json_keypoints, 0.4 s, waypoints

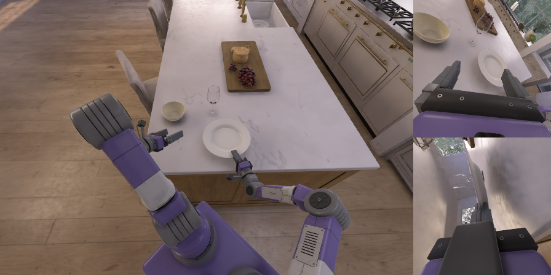R 454 256 990, 46 87 -16, -6 -15 -99, 5. L 259 491 1146, 91 5 -41, 24 -87 44, 94. Camera 22 49 1814, 41 38 -83, 69 -73 0
{"right": {"points": [398.9, 150.8, 1008.7, 454.7, 257.5, 1002.1, 453.1, 253.9, 977.3]}, "left": {"points": [149.2, 484.8, 1195.1, 272.3, 441.2, 1171.0, 244.9, 540.0, 1121.3]}}

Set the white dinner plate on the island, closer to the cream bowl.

{"right": {"points": [350.7, 261.6, 1007.0, 372.6, 379.8, 1000.1, 372.4, 377.0, 980.3]}, "left": {"points": [148.8, 484.5, 1195.8, 272.0, 440.8, 1171.8, 244.6, 539.7, 1122.1]}}
